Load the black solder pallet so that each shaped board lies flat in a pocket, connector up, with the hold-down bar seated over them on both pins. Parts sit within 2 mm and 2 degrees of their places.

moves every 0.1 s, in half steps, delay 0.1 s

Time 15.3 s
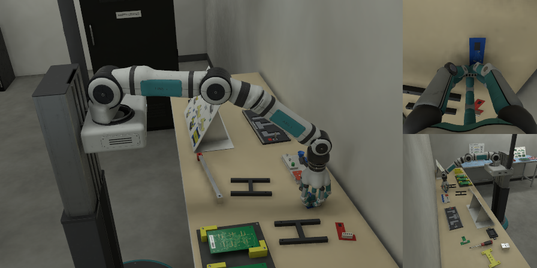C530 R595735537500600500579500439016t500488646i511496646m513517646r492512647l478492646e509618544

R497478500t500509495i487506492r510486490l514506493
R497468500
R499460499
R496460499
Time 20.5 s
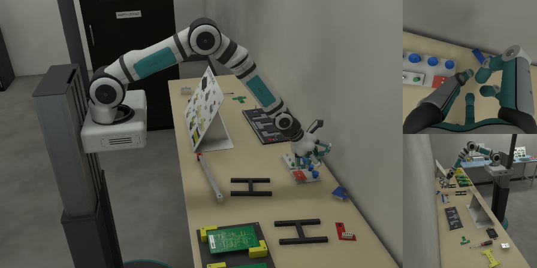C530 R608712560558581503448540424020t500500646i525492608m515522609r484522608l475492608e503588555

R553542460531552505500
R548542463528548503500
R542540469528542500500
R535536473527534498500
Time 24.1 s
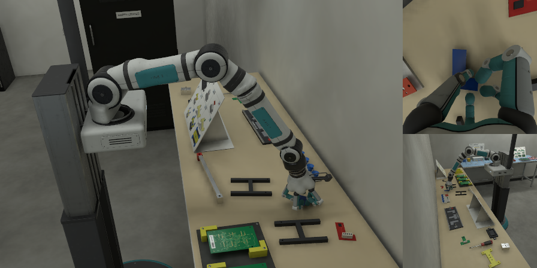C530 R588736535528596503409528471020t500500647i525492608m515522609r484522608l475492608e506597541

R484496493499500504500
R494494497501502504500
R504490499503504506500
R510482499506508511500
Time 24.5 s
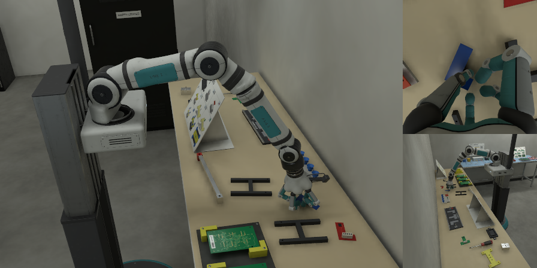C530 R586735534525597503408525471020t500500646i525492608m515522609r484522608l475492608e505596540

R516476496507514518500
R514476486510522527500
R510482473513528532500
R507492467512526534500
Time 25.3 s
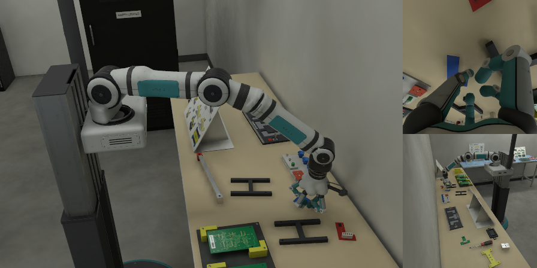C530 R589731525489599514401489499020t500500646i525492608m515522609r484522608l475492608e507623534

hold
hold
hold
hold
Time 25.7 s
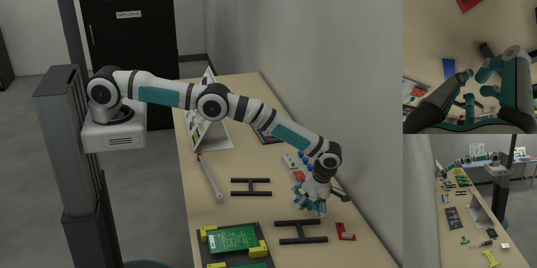C530 R589732524486598515401486501020t500500646i525492608m515522609r484522608l475492608e507627533

R497496500503482497500
R497494500507460493500
R496492501510440487500
R492490503513426482500
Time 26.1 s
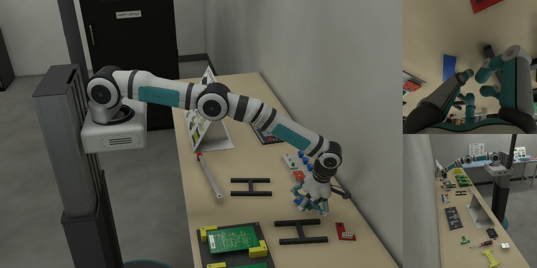C530 R589731524487598516404491474020t500500646i525492608m515522609r484522608l475492608e507625533

R487488504513418476500
R486490506513414473500
R485490507510416470500
R483492509508418469500
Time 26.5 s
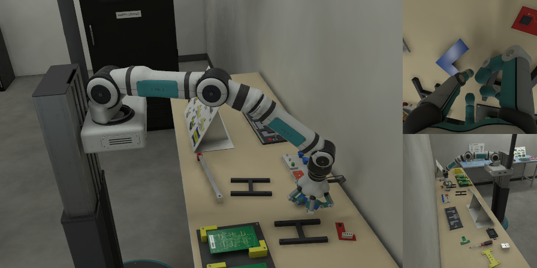C530 R587730526495598519437512423020t500500646i525492608m515522609r484522608l475492608e507611532

R483490509505420469500
R482492507504424470500
R482494507503426469500
R482494507501428467500
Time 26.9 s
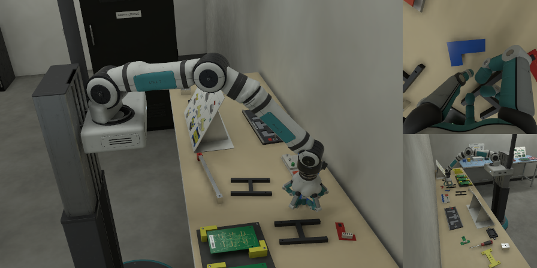C530 R584728528507597522494523403020t500500646i525492608m515522609r484522608l475492608e505600531

R482494510498430467500
R482496510497432469500
R483498509494434469500
R485498507494434469500
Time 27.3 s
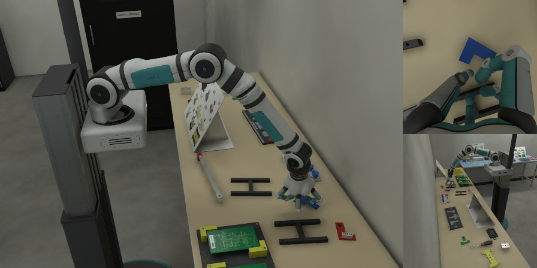C530 R581728530517595526547515413020t500500646i525492608m515522609r484522608l475492608e503593530

R485498507493434470500
R485498507490434470500
R485498507488434469500
R486500506486434469500
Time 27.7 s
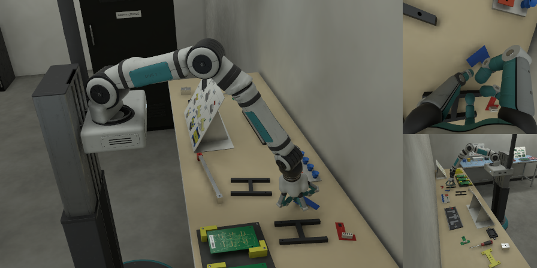C530 R578728532525592530584495445020t500500646i525492608m515522609r484522608l475492608e501590529

R487500507483430469500
R487502507480424469500
R489504506477418469500
R493504504474414469500
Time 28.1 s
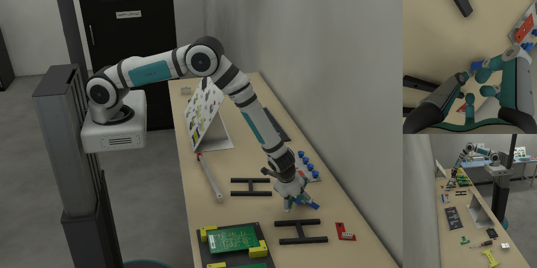C530 R576729533529590531595470500020t500500646i525492608m515522609r484522608l475492608e501588529

R494504503473416471500
R496504501474422472500
R497504500480434478500
R497504500484450482500
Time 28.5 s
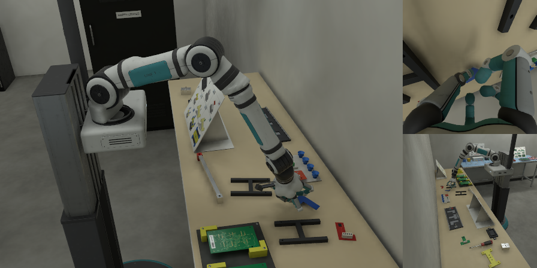C530 R575730533529590532571458556020t500500646i525492608m515522609r484522608l475492608e501589529

R499512501490472490500
R500522503496490496500
R503524503
R501522504
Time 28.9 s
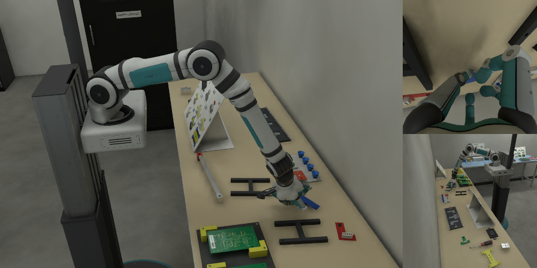C530 R576734534529590531561457567020t500500646i525492608m515522609r484522608l475492608e502593529

R503514506
R503508506
R504502507
R506500508
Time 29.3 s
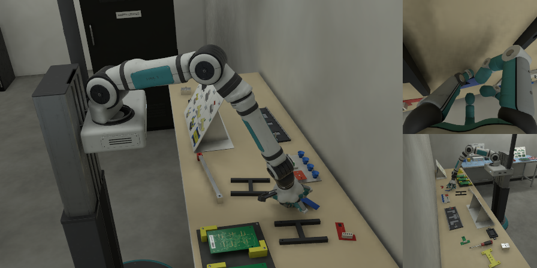C530 R577737535529590531561457567020t500500646i525492608m515522609r484522608l475492608e503595530

R506498508
R506496508
R504492507
R501486504
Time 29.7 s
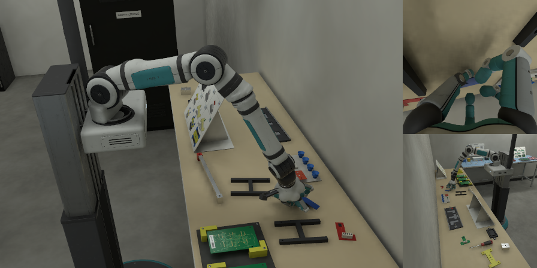C530 R578736537529590531561457567020t500500646i525492608m515522609r484522608l475492608e504595531

R503480506
R506478508
R509476511
R510476513
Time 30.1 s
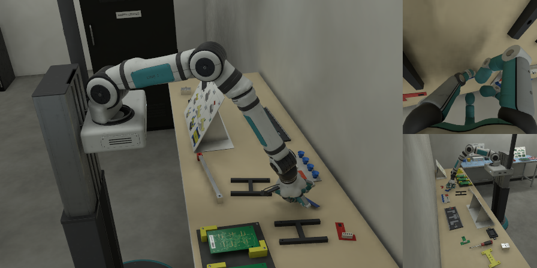C530 R580732539529590531561457567020t500500646i525492608m515522609r484522608l475492608e503593532

R511476514
R513478515
R514480517
R514484517
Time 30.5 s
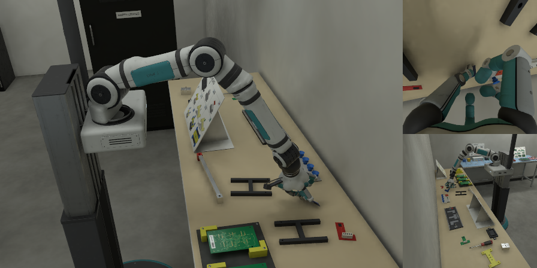C530 R583728542529590531561457567020t500500646i525492608m515522609r484522608l475492608e503591535

R514488517
R514490517
R514494520
R516496521
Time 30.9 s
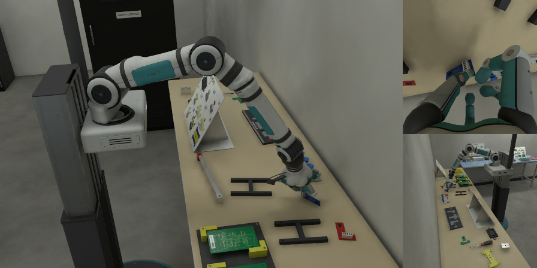C530 R587726546529590531561457567020t500500646i525492608m515522609r484522608l475492608e503591537

R516500521
R516500518
R510492513t500498501
R504482504
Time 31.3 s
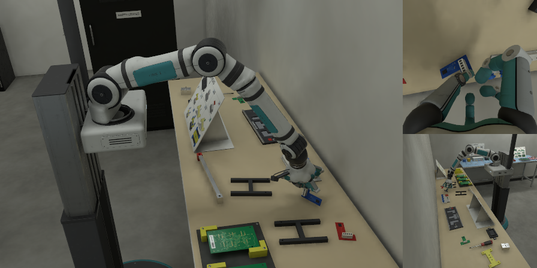C530 R590726550529591531561457567020t500501646i525492608m515522609r484522608l475492608e504593540

R499470499t500499500
R497466497
R499470499
R499478499
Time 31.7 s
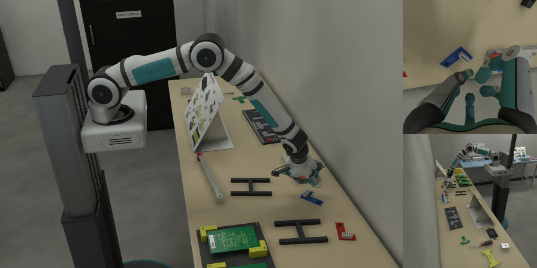C530 R590720550529590531561457566020t500500646i525492608m515522609r484522608l475492608e503588540

hold
R497496500
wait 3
Rt500489505i503499510m502502509r498502510l497499510
Rt500461510i517494529m511514529r490514529l483494529
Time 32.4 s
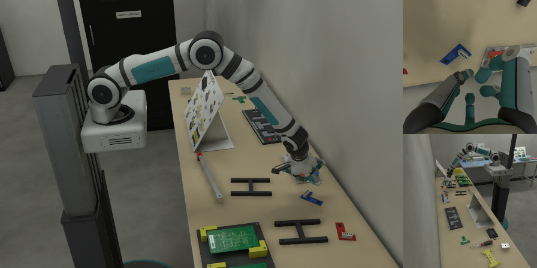C530 R590718550529590531561457567020t500499646i525492608m515522609r484522608l475492608e503587540

Rt500437507i542486538m526535538r474535538l458486538
Rt500428497i551483528m532543528r469543528l449483528
Ri544486511m527538511r472538511l456486511
Rm515521500
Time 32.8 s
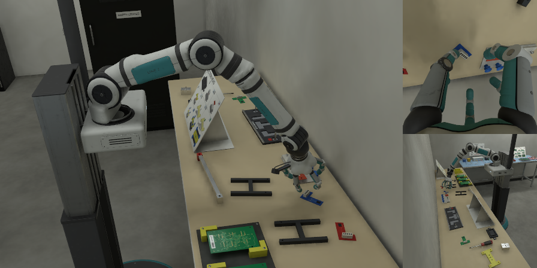C530 R590718550529590531561457567126t500430653i569478648m542558648r458558648l431477648e503587540

Rt500487495i511497498m507509498l489497498
Rl496499499
Rt500494498
hold
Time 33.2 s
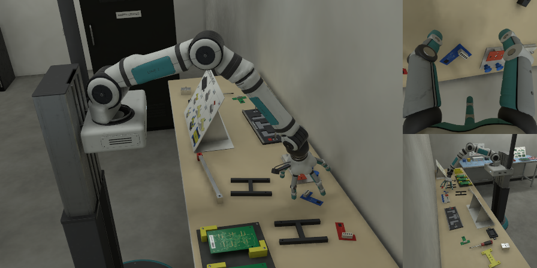C530 R590718550529590531561457567158t500411647i585473647m553572647r447573647l415472646e503587540

R499498499501500501500t500504500i498500500m499499500r501499500l502501500
R499498499504510504500t500510500i495501500m497496500r503496500l506502500
R499498499506522508500t500512500i492502500m495493500r505494500l509503500
R497498500507534513500t500510500i490503500m494492500r506492500l510503500
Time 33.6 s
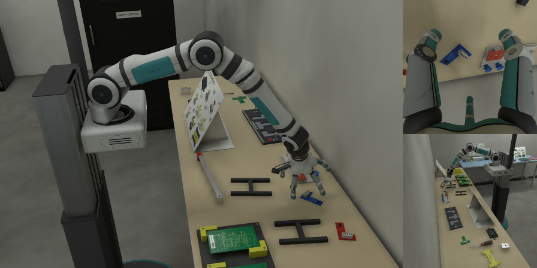C530 R590718550529590532566458562155t500416647i582473647m551570647r449570647l419474647e503587540

R499498501511546517500t500508500i490503500m493491500r506492499l510503500
R499498501511556523500t500506500i490503500m493491500r506491499l510503500
R500496500510562527500t500504500i490504500m493491500r506492500l510503500
R500496500507564527500t500504500i489504500m493491500r506491500l511503500
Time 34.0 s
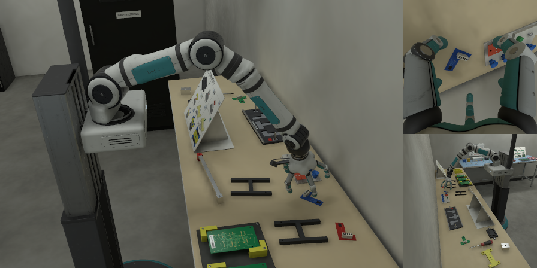C530 R590718550526592528589465531130t500427647i570477647m543559647r457559646l431478647e503588541

R501498501504564527500t500505500i489504500m493491500r506491500l511504500
R500498503502564527500t500507500i489503500m493491500r507491500l511504500
R500498503500564525500t500508500i489503500m493490500r507491500l511504500
R501498501499564524500t500509500i489504500m493490500r507490500l511504500
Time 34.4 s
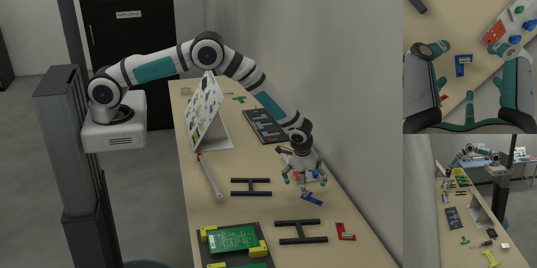C530 R591718550519596520598484484109t500433647i557482647m535548647r464549647l444482646e504589544

R501498501497566523500t500509500i489504500m493490500r507490500l511504500
R501498501496568521500t500509500i489504500m493490500r507490500l511504500
R501498501495570520500t500508500i488504500m493490500r507491500l511503500
R503498503493570518500t500509500i488504500m493490500r507490500l512503500
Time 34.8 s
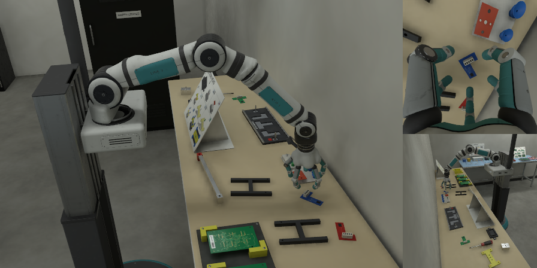C530 R591718550510599511580499439083t500444647i544486647m527537647r472538647l456486647e505593548

R503500503493570516500t500510500i488504500m493490500r507490500l512503500
R501502501493572513500t500511500i493502500m497496500r507491500l510503500
R501506501493572510500t500512500i495501500m497496500r503496500l505502500
R500510503494572506500t500512500i496501500m498497500r503496500l503501500
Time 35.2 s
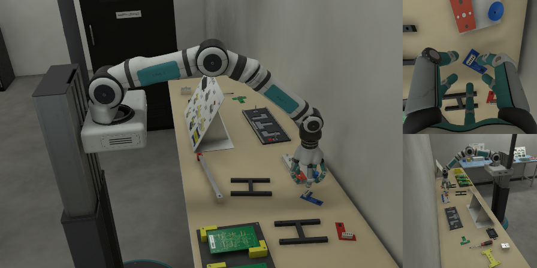C530 R592719551502600502538501407059t500456647i533490647m520528647r480527647l469490647e507599550

R499512501497572503500t500511500
R499512499499570501500t500503498i494502498m496495498r504495498l505502498
R501514499500570500500t500502500i499500500m499499500r501499500l501500500
R500516500501572499500t500501500i499500500m499499500r500499500l501500500
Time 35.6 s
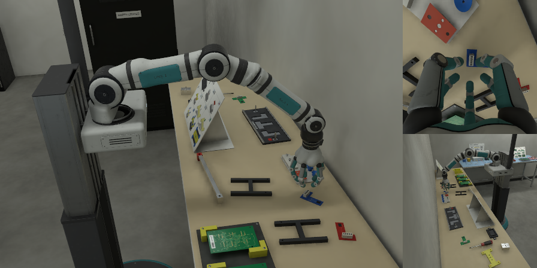C530 R592722551500600500485500401045t500467646i528491646m517524646r483524646l472491646e508603551

R500514500501572499500t500506499i495502498m497496498r503496498l505502498
R500510500500568500500t500501500i501500500m501501500r499501500l499500500
R499508499500562500500t500501500
R497504500500552500500
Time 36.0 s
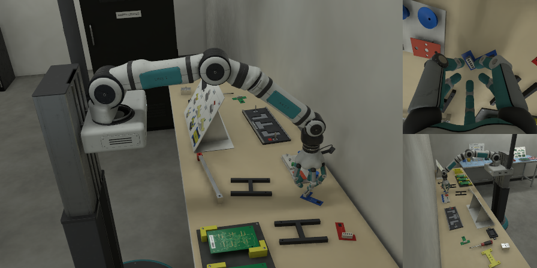C530 R593725551500600500438500422041t500470646i526491646m516522646r484522645l474492645e508605551

R497502500500544500500
R497500500500532500500
R499498499500522500500
R499498499500512500500
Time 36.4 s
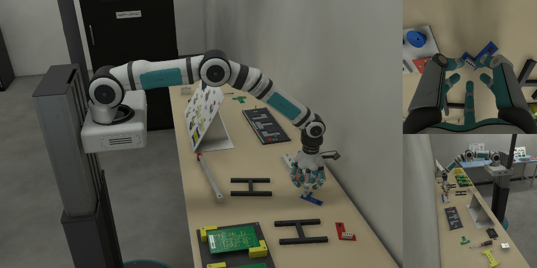C530 R593726551500600500418500443045t500469646i529491646m518525646r482524646l471491646e508606551

hold
hold
hold
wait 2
R499510499500502497500
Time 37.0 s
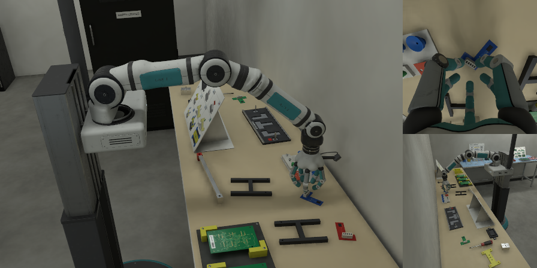C530 R593726551500600500416500446045t500469646i529491646m518525646r482524646l471491646e508606551

R500524497t500504498i495502498m497496498r503496498l505501498
R499532499t500501500i499500500m500499500r500499500l500500501
R499530499t500501499i498501499m499498499r501498499l502501499
R499524499t500504499i494502498m496495498r504495498l506502498
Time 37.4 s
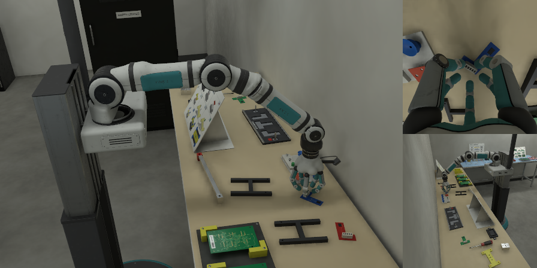C530 R593733551500600500415500447041t500471646i527491646m517523646r483523646l473491646e509611551

R499516499t500499501i501500501m500501501r500501501l500500501
Rt500501500i499500500m499499500r501499500l502501500
Rt500498502i504499502m502503502r498503502l496499502
R499498499t500499501
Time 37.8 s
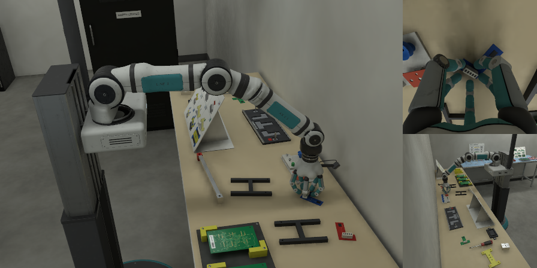C530 R593735551501600500415501447038t500472646i525492646m516522646r484522646l475492646e509613551

Ri502499501
Rt500502500i499500500m500499500r500499500l501500500
Rt500505500i496501500m497496500r503496500l505501500
Rt500506500
Rt500505500i496501500m497496500r503496500l505502500
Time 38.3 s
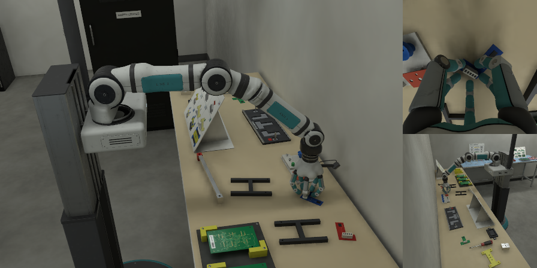C530 R593735551501600500415501447036t500474647i525492646m516521647r485521647l475492647e509614551

Rt500505500i495501500m497496500r503496500l505502500
Rt500501500i495501500m500499500r503496500l505502500
Rt500500499i495502500m500500499r503496500l505502500
Ri495502500r503496500l505502500
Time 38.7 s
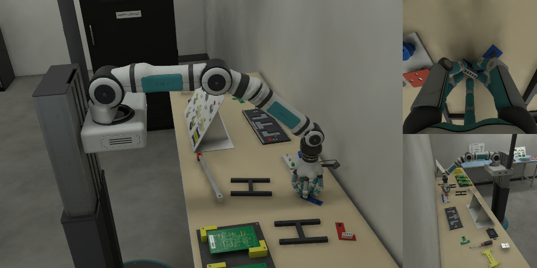C530 R593735551501600500415501447030t500477648i520493647m514520647r488517647l481494647e509613551

Ri495502500r503496500l505502500
Ri495502500r503496500l505502500
Ri495502500r503496500l506502500
Ri495502500r503495500l506502500
